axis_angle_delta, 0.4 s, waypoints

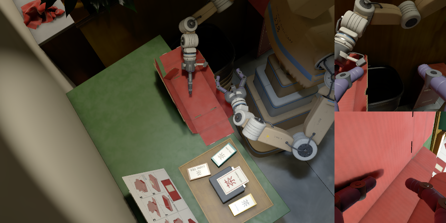R 522 -40 896, 33 75 -58, 10 58 81, 39, tips 0 -27 145, 0 29 147. L 351 21 1041, -12 -97 -22, -98 8 16, 75, tips 0 46 146, 0 -45 147. Base. Camera 640 659 2549, 1 -36 -93, -93 33 -14

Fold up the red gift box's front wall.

right position: -0.3 -0.2 -1.2; rotation: -0.44 0.90 0.05 0.5; gripper: 7.0; thumb: 0.0 -3.1 0.1; index: 0.0 0.0 0.0
left position: 3.8 -0.8 -6.0; rotation: 1.00 -0.05 0.01 28.1; gripper: 7.6; thumb: 0.0 0.0 0.0; index: 0.0 0.0 0.0
base: 0.0 0.0 0.0
